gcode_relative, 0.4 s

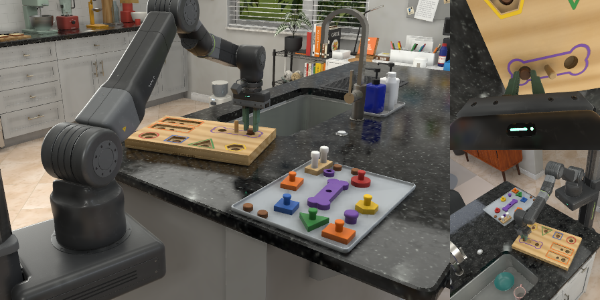R 703 238 58, 0 0 -100, -38 92 0, 23. Base. Camera -248 -881 531, 56 75 -35, 80 -60 -1

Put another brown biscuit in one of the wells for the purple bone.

G91 G1 X0.0 Y-0.4 Z-8.8 A0.0 B0.0 C0.0 S18.9
